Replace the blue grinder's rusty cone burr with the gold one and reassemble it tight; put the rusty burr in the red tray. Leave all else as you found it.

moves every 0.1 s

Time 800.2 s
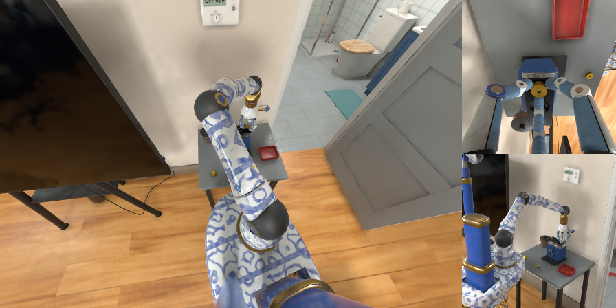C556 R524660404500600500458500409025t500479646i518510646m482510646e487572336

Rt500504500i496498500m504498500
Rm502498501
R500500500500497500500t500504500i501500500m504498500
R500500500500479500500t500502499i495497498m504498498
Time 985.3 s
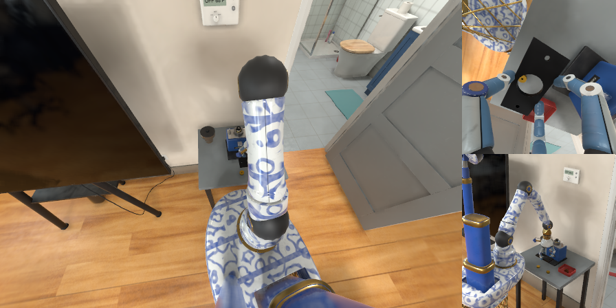C556 R526673363500600501486499599064t500449647i529518645m471518646e515543318

R491453527e492490481
R488459535
R485466541
R483476547i500492500m501492499
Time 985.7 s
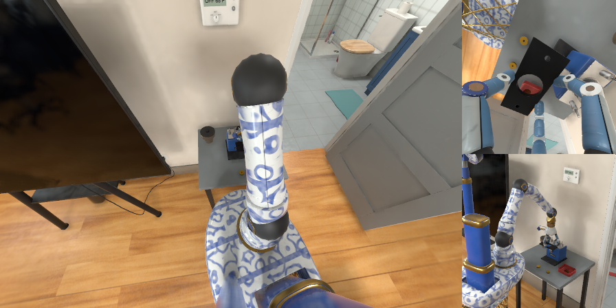C556 R522657374500600501486499599064t500449647i529518645m471518646e512541314

R482485550
R482492550
R483496547i492495498m508495498
R485501540
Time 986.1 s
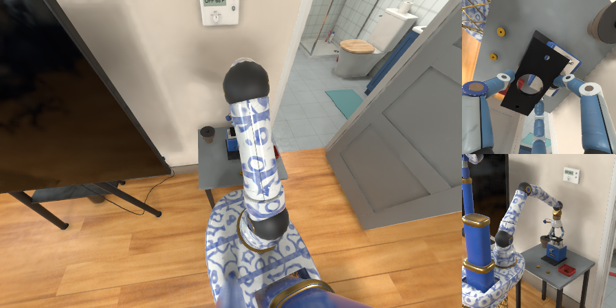C556 R515651394500600500486500599064t500449647i529518646m471518646e508550325

R488506531501501501500
R494509519i495493497m505493498
R498509509
R499506503
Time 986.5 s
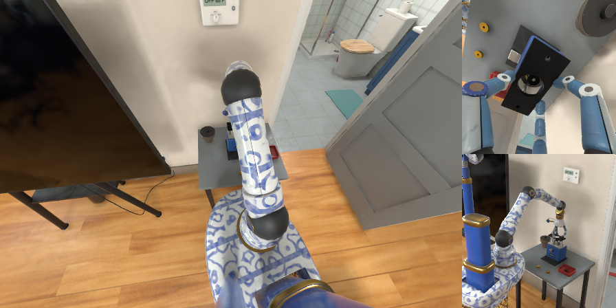C556 R510655406499600500487500599061t500450647i527519645m473519646e507557332

Ri497492498m503492498
hold
hold
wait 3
R500502501499500499500
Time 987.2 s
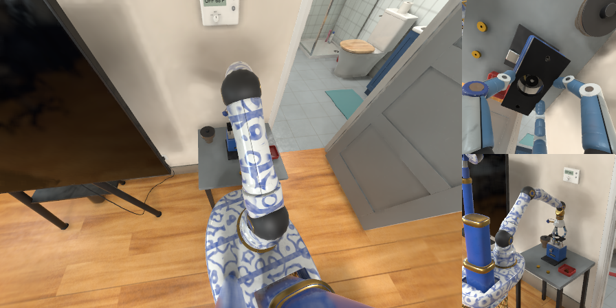C556 R510655406499600500487499599061t500449647i527519645m473518646e507557332

R500505502498500498500i498491498
R500507502
R500507500499500499500
R500507500i498492499m502492499
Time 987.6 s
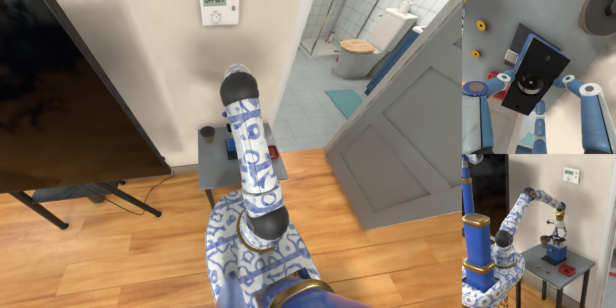C556 R510658406501600498487502599061t500449647i527518645m473518645e506559334

R500508500
R500509500
R500508500
R500507500
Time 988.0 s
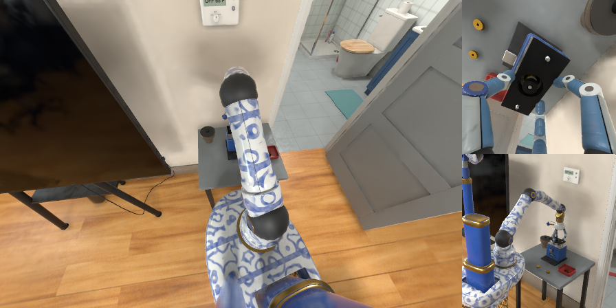C556 R510662407501600498487502599061t500449647i528518646m473518646e505561335

R500505499m501491498
R500503499
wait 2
Rt500510499i498495499m502495499
Rt500503500i500498500m500498500
Rt500499500i501500500m499500500
Rt500499500i502500500m499500500
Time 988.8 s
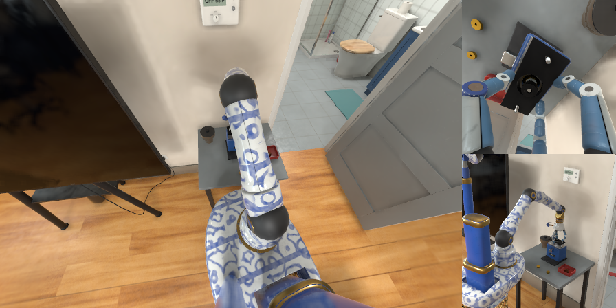C556 R510663406501600498487502599062t500448647i527518646m473518646e505561336

Rt500498500i502501500m498501500
Rt500498500i503501500m497501500
Rt500495500i508503500m492503500
R500500500t500491500i518508501m482508501
Rt500494500
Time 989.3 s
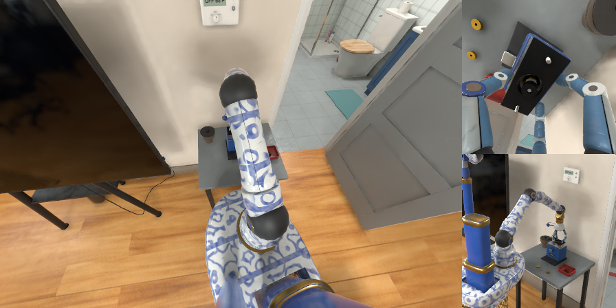C556 R510663406501600498487502599078t500442647i536522646m464522646e505561336

Rt500498500
Rt500502500i505502500
Rt500504500m498501500
Rt500505500
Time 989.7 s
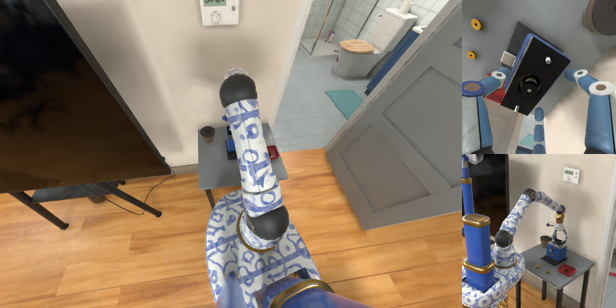C556 R510663406501600498487502599096t500440647i547527647m454527647e505561336

Rt500504500m499500500
hold
hold
R500494500
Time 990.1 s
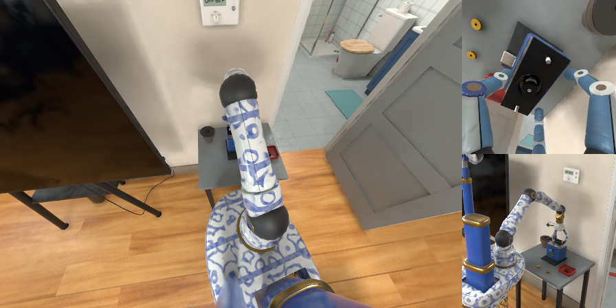C556 R510663406501600498487502599094t500444647i547527647m453527647e505561336

R500488500
R500484500
R500483499500499500500t500502500i498499500m502499500
R500481496500495500500t500508500i493496500m507496500
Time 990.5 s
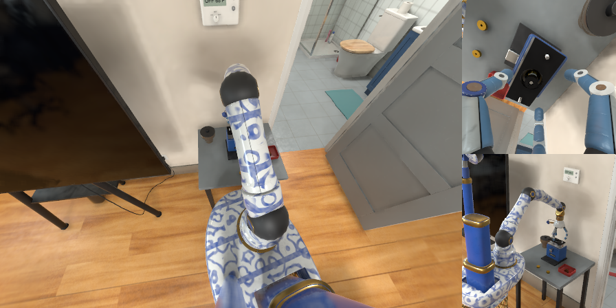C556 R510657406501600499486502599092t500445647i546527647m454527647e506559334

R501481490499490500500t500511500i490494500m510494500
R503487476499483501500t500510500i490494500m510494500
R504494461500478501500t500511500i490494500m510494500e505474472
R505499451500476501500t500512500i490494500m511494500
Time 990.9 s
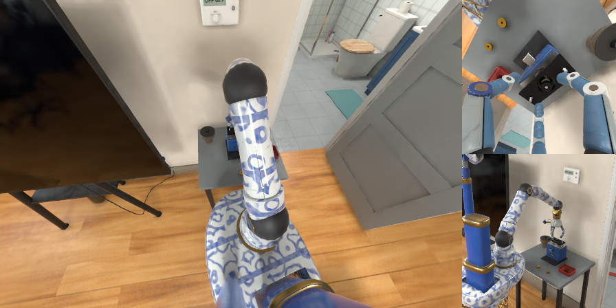C556 R511652394501600499460501592065t500459647i535520647m465520647e508550326

R505503448499476500500t500512500i489494500m511494500
R506506448499475500500t500506500i496498500m504498500
R505509448499475500500t500505498i494497498m506497498
R505516450499474500500t500503500i498499500m502499500
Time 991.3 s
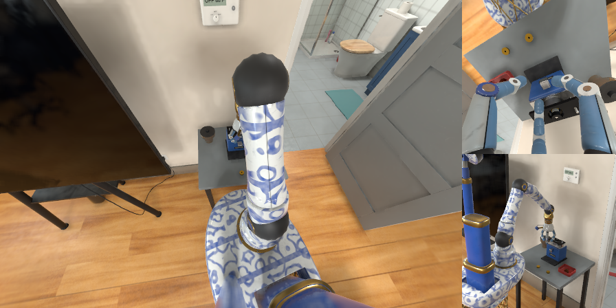C556 R514654375501600500434501575048t500468647i528516646m473516647e513540312

R505525455499474500500t500502500i498499500m502499500
R504534463499474501500t500504499i495497499m505497499
R503541470499475501500t500502500i499499500m501499500
R503546476500475500500t500502500i498499500m502498500
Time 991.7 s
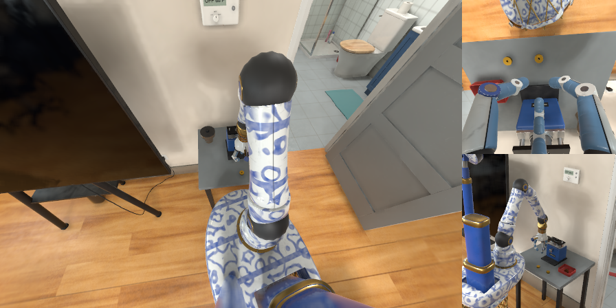C556 R515671358500600499409501541039t500472646i524514646m477514646e516539311

R502547480500476500500t500504499i495497498m505497498
R501545487500477500500t500501500i499500500m501500500
R501541494500480501500t500499501i501500501m499501501
R500531498500485501500t500498501
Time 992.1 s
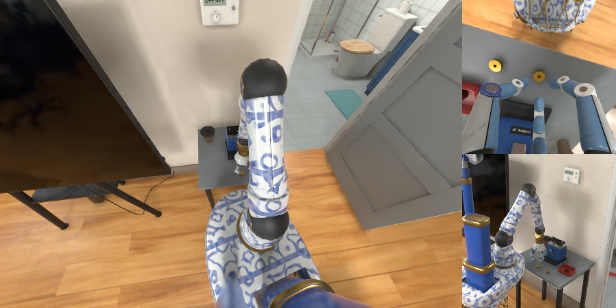C556 R516689353500600499401500510037t500473646i523513646m477513646e517548325

R500519499501491500500
R500508500501496500500
R500503500
hold
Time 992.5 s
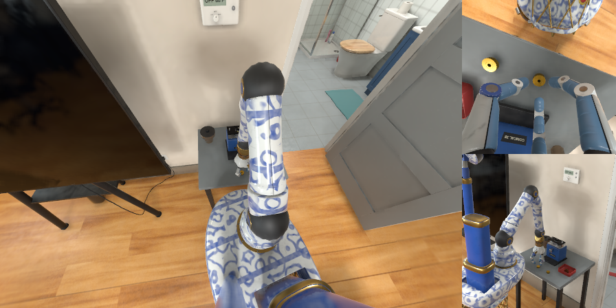C556 R516693353500600500400500504038t500472647i524513647m477514647e518552330

R500500500500500500500
hold
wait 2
R500506500
R500513500
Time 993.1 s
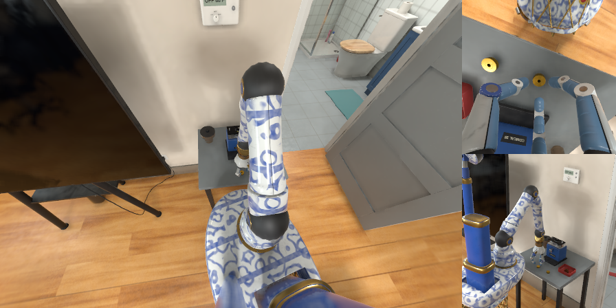C556 R516693353500600500400500504038t500472647i524513647m477514647e518553331

R500517500
R500517500
R500514500
R500510500
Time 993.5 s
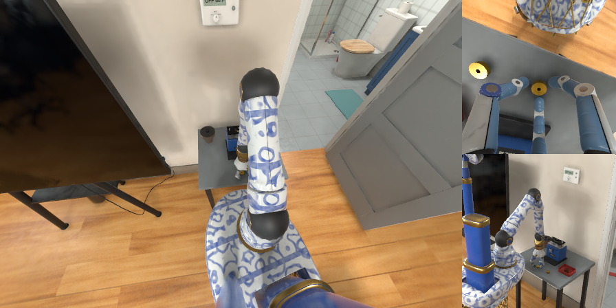C556 R516701353500600500400500504038t500472647i524513647m477514647e517558336

R500505500
hold
Rt500505500i495498500m504498500
hold
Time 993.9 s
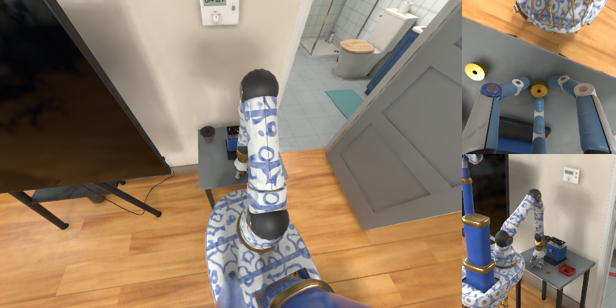C556 R516702353500600500400500504035t500475647i523513647m478513647e518559337

Rt500505500
Rt500505500i495498500m504497500
Rt500505500i496498500m504498500
Rt500505500i496498500m504498500
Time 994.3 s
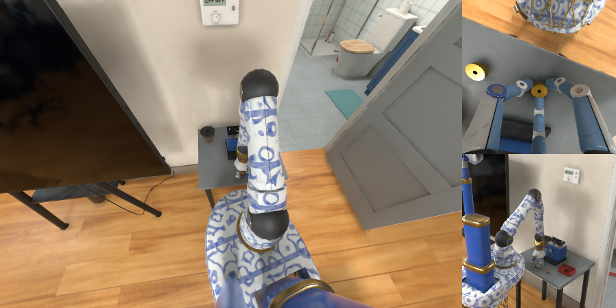C556 R516702353500600500400500504026t500480647i518511647m482511646e518559337

Rt500505500i496497500m504498500
Rt500500499i500499500m501499500
Rt500504498i495497498m505497498
Rt500508496i490494495m510494495
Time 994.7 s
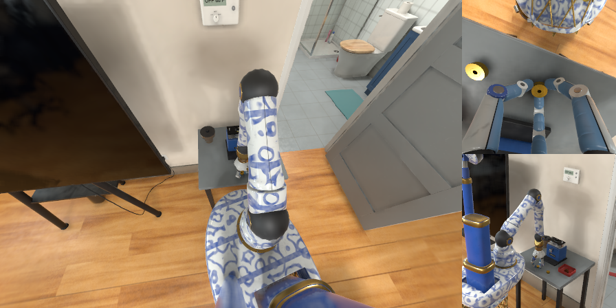C556 R516702353500600500400500504022t500481646i517510647m483509646e517559337

Rt500512495i486492493m513493493
hold
hold
hold
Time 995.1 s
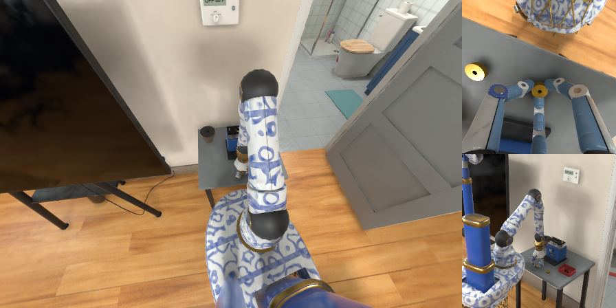C556 R516702353500600500400500504020t500482646i516510646m484509646e517559337

R500492500500499500500
R500482500500497500500
R500468499500489500500
R500457500500481500500
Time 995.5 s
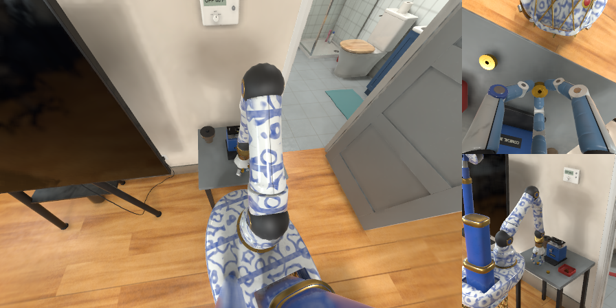C556 R516692353500600500400500493020t500482646i516510646m484509646e518553331

R499449503500476500500
R498446508500473500500e509469458
R495446515500471500500
R492448522499471500500
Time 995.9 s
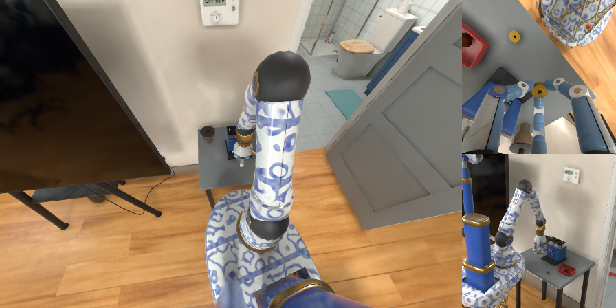C556 R514670357500600501410500456020t500482646i516510646m484509646e522540314

R490452529499471500500
R487458535499471500500
R483470543500471500500
R481482550500471500500
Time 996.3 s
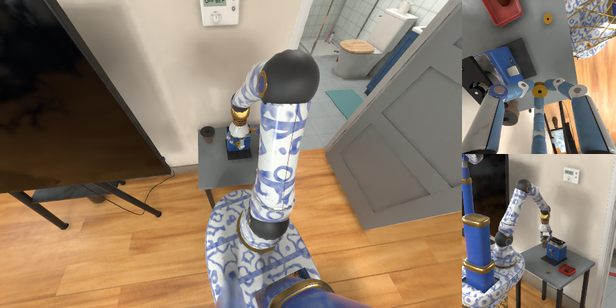C556 R508654373500600500436500423020t500482646i516510646m484509646e524538311

R480488554500471500500
R480491553500472500500
R482494550500473501500
R484498544501475501500
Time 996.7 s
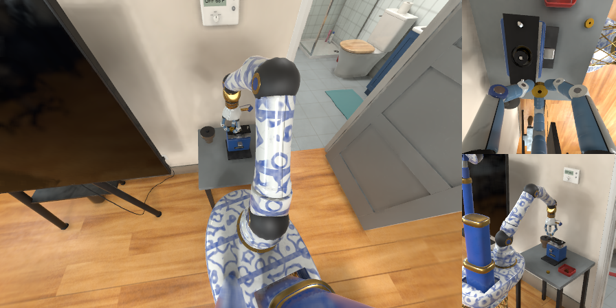C556 R500651394500600499472499404020t500482646i516510646m484509646e524548326

R489505530501480500500
R494509516501486500500
R497508506501492501500
hold
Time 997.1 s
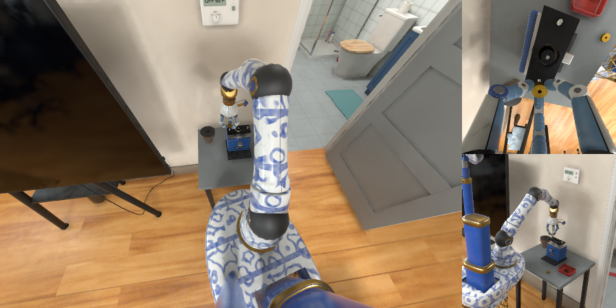C556 R498654401500600500490500401020t500482646i516510646m484509646e523554333

hold
hold
hold
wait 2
R501503501
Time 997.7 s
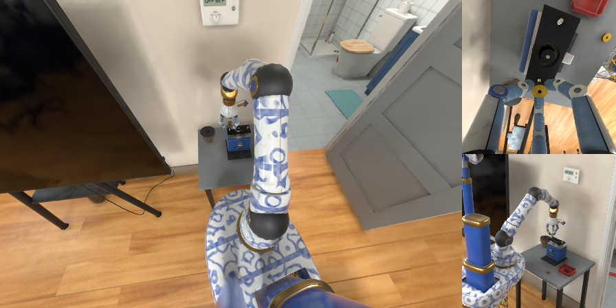C556 R498654401500600500490500401020t500482646i516510646m484509646e524554333

R501505501
R501506501
R500506501
R500506500
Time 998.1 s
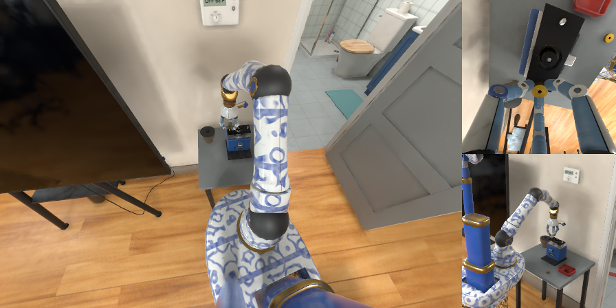C556 R498657401500600500490500401020t500482646i516510646m484509646e524555334

R500505500
R500505500
R500504500
R500503500i486492493m513494494
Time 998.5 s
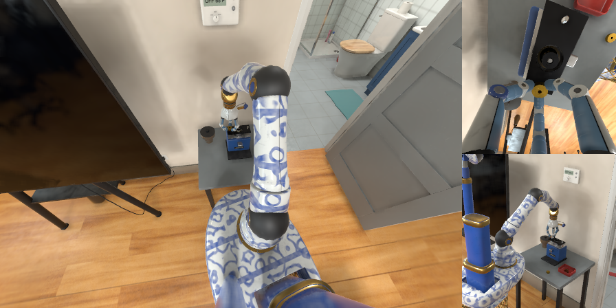C556 R498659401500600500490500401020t500483646i516510646m484509646e524556334

hold
hold
R501500500500524500500
R500500500500547500500
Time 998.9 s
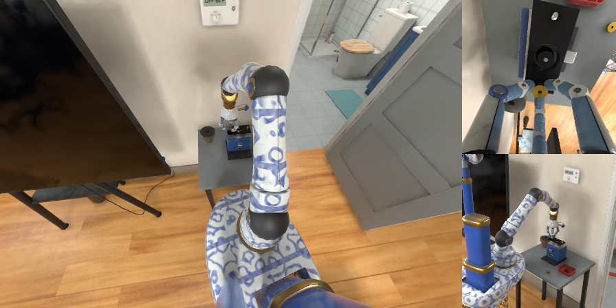C556 R498659401499600500467500405020t500483646i516509646m484510646e523556334

R500500500500556499500
R500500500500557499500
R500500500500557500500
R500500500500557500500e483499496
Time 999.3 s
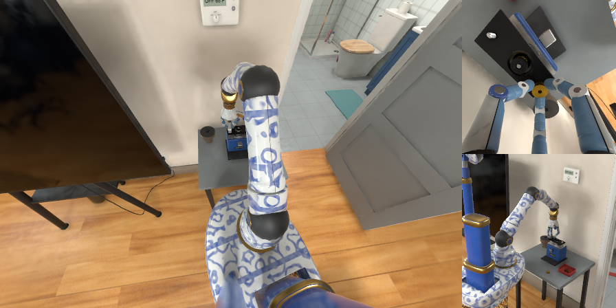C556 R498659401500600500408500460020t500483646i517508646m485511646e517555333

R500500500500557500500t500509496i485495493m511492494
R499500500500557500500
R499500500500557500500
R500500501500557500500
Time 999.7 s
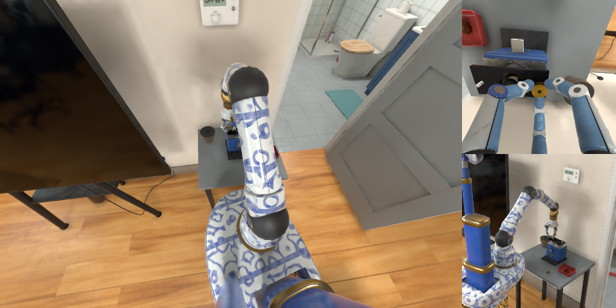C556 R498659401500600500409500541020t500482646i517509646m485510646e510555332

R500500501500557499500
R500500501500557499500
R499500501501557500500
R500500501501557500500
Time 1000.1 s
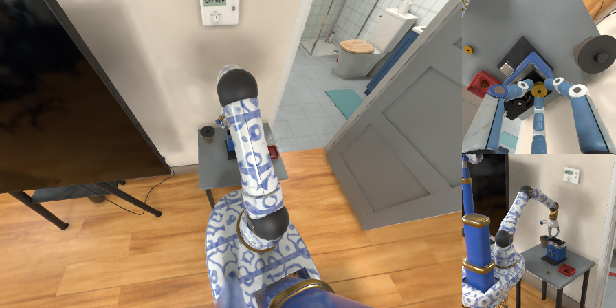C556 R498659401500600500460500592020t500482646i517509646m485509646e504556330

R500500501500557500500e482505497
R500500501500557500500
R500500501500556500500
R501500501500557500500t500511495i485496493m511493494
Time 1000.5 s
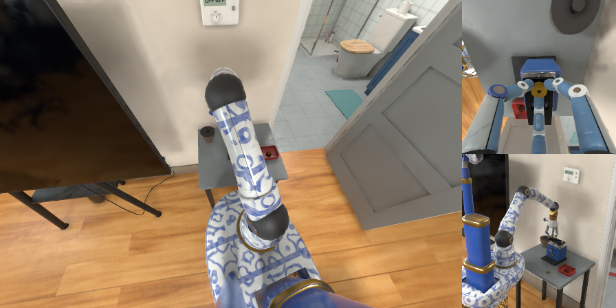C556 R498659401500600500541500591020t500481646i516508646m484509646e497557329

R501500501500557499500
R500500501500557499500
R501500501501557500500
R501500500501557500500
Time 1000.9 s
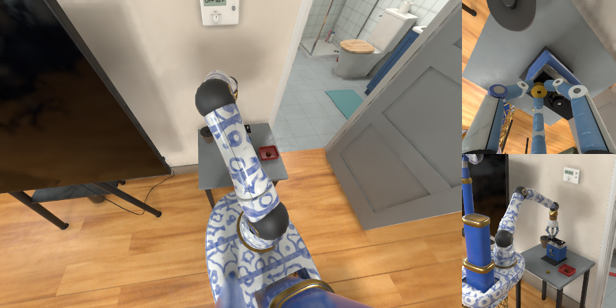C556 R498659401499600500598501521020t500482646i515510646m483508646e491560328

R501500500500557499500
R501500500499557499500
R501500500500557500500i488494493m514494493e483511498
R501500499500557500500
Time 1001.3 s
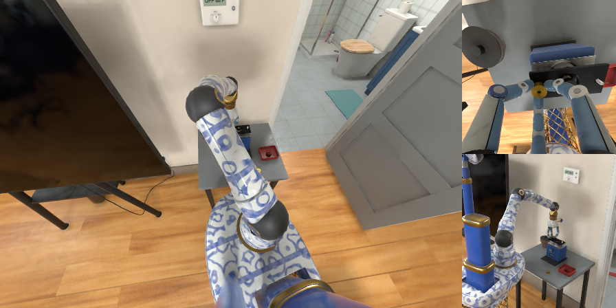C556 R498659401499600500581500442020t500482646i515510646m483509646e485564327

R501500499500557500500
R501500500500557499500t500508497i490496496m510495496
R501500500500557499500t500503499i496499499m503498499
R500499499500553500500t500499500i500501500m499500500
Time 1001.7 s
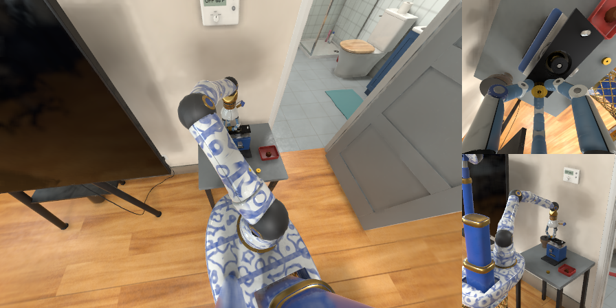C556 R498659401500600500521500402021t500482646i516510646m483509646e479568327

R500500499500533500500t500498500i501501500m499500500
R500500499500513500500t500498500m498500500
R500500500t500498500i501501500m498501500
Rt500494500i505503500m495503500
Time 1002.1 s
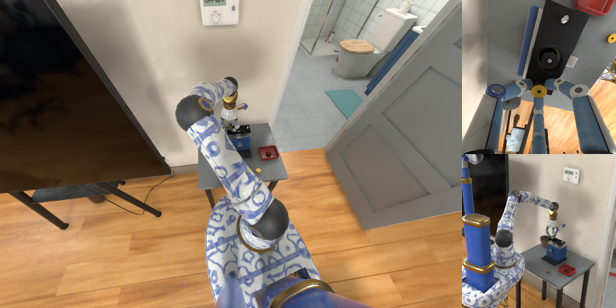C556 R498659401500600500491500400026t500479647i518511646m481510647e477570326

Rt500494500i506504500m495503500
R500500500500494500500t500495500i505503500m496503500
R500500500500474500500e503497501
R500500500500454500500
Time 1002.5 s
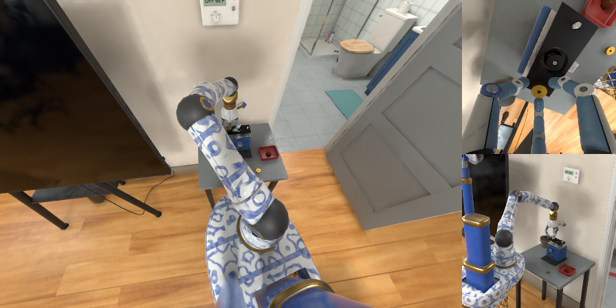C556 R498660401500600500516500401038t500473647i523514646m477513647e478569326

R500500500500445500500i501500500
R501499500500443500500
R500499500500443500500
R500499500500443500500
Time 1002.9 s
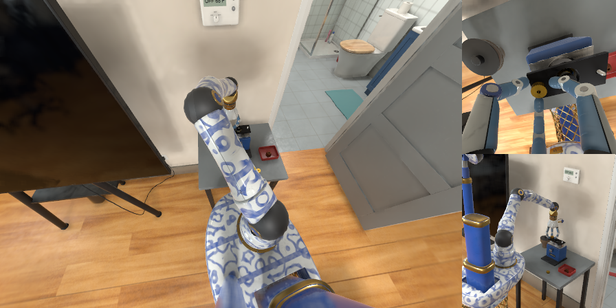C556 R498659401500600500584500445039t500473647i524514646m476514647e484565327

R500499500500443500500
R500500500500443500500
R500500500500443500500e512493501
R500499500500443500500
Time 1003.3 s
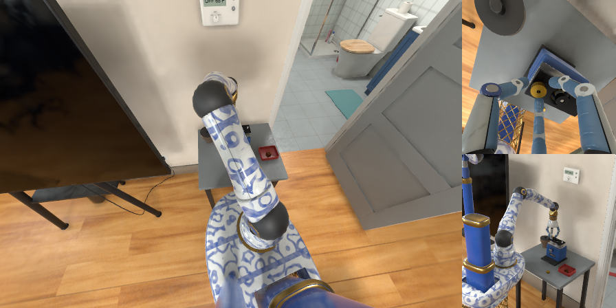C556 R498659401500600500599500515039t500473647i524514646m476514647e489561328

R500499500500443500500
R500500500500443500500
R500500500499443500500
R500500500499444500500
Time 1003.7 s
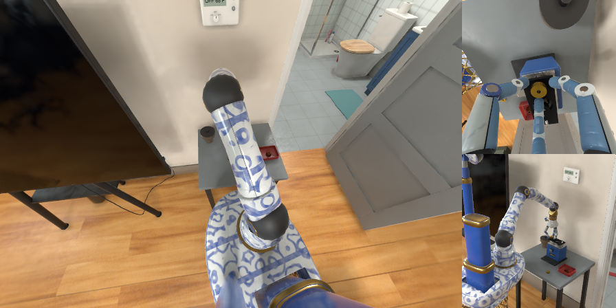C556 R498659401501600500546500589039t500473647i524514646m476514647e496558329

R501499500500444501500
R500499500500443501500
R500500500500443500500
R500500500500443500500e512498502
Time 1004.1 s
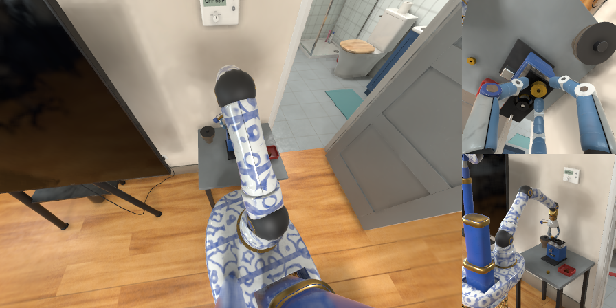C556 R498659401500600500465500594039t500473647i524514646m476514647e503556330

R500500499499443500500
R500500499499443500500
R500500500500443500500
R500499500500443500500
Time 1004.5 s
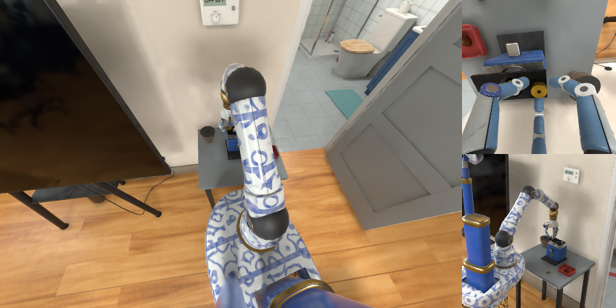C556 R498659401500600500407500537039t500473647i524514646m476514647e509555331

R500499500500443500500
R500500500500443500500
R500500500500443500500
R500500500500444500500t500504500i498499500m503498500
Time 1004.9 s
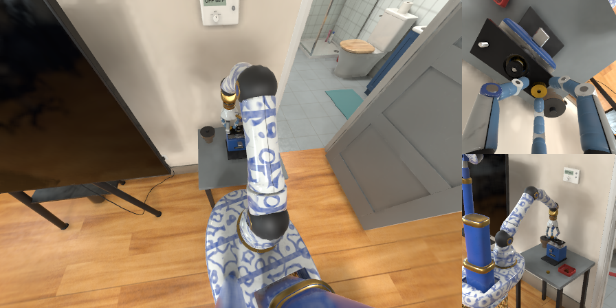C556 R498659401500600500410500456038t500473647i524514646m476514647e515555332

R500500500500443500500t500509500i493496500m508496500
R500499500499448500500t500504500i497498500m503498500
R501499500500469500500t500504498i494496498m506497498
R501500500500489500500t500503500i498499500m502499500
